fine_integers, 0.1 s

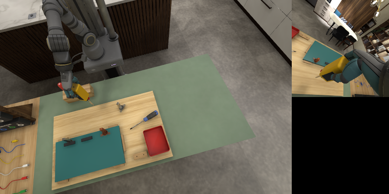R 529 -30 1204, -1 0 -100, 91 -41 -1, 36, tips 13 14 104, 17 62 105, 3 63 105. Base. Camera 920 246 1774, -43 4 -90, 25 96 -8
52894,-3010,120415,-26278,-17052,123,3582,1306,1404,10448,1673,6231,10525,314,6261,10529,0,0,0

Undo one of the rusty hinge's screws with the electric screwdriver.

60787,-1353,118413,-24182,-19912,86,2130,1557,4690,9348,1676,4195,9976,357,5054,10174,-3,17,0
